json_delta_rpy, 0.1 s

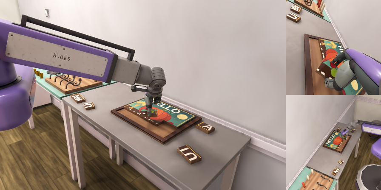R 596 138 808, -1 0 -100, 39 92 0, 46, tips 16 14 122, 24 75 123, 6 76 122, -8 29 64, -17 31 56. Base. Camera 230 -632 1258, 36 84 -40, 92 -39 2

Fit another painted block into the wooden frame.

{"arm": {"position": {"x": 10.6, "y": -10.7, "z": -1.0}, "rotation": {"roll": 0.0, "pitch": 0.1, "yaw": -6.9}, "grip": 0.34}}
